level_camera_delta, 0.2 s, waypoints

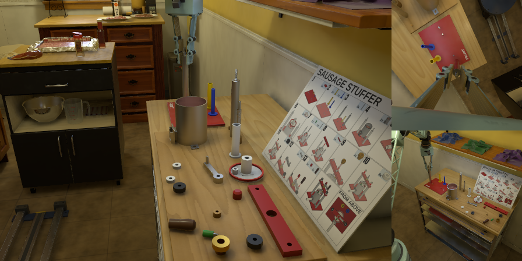R -43 308 1374, 0 100 0, -89 0 46, 24. Base. Camera 1378, 0 41 91, 100 1 0

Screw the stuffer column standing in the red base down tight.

R500500501500542500476 B500500500
